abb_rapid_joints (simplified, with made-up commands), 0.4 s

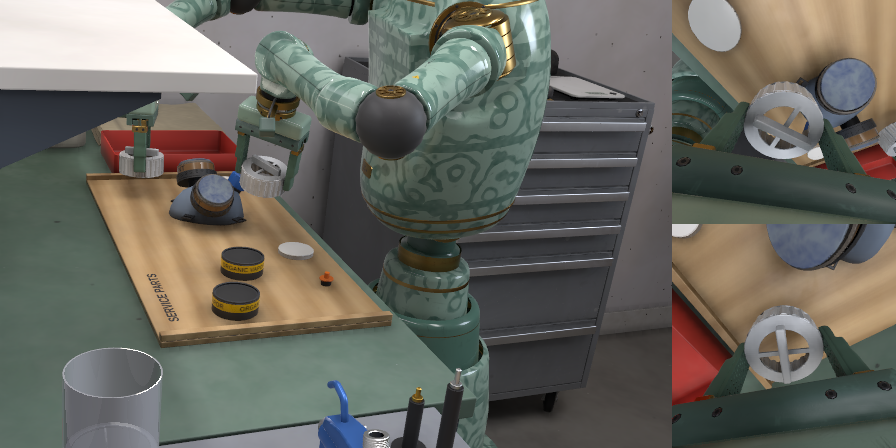R joints 100 7 -111 63 -100 83 -144, 570 -32 72, -1 6 -100, 12 99 5, 78. L joints 78 52 -77 131 -130 97 105, 376 148 112, 3 -24 -97, 85 -50 15, 78. Torso joints 306. Base. Camera 631 1540 570, -25 -90 -35, -97 23 11
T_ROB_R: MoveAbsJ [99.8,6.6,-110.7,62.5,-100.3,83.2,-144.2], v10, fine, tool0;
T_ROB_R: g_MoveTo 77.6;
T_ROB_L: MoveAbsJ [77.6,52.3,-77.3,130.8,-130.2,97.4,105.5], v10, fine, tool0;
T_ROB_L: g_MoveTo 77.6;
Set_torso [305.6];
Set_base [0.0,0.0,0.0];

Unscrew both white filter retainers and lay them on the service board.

T_ROB_R: MoveAbsJ [95.8,2.5,-113.1,55.5,-102.2,82.0,-141.9], v100, fine, tool0;
T_ROB_R: g_MoveTo 64.9;
T_ROB_L: MoveAbsJ [85.4,43.1,-95.4,130.2,-138.1,101.1,72.6], v200, fine, tool0;
T_ROB_L: g_MoveTo 65.3;
Set_base [0.1,-0.1,0.0];
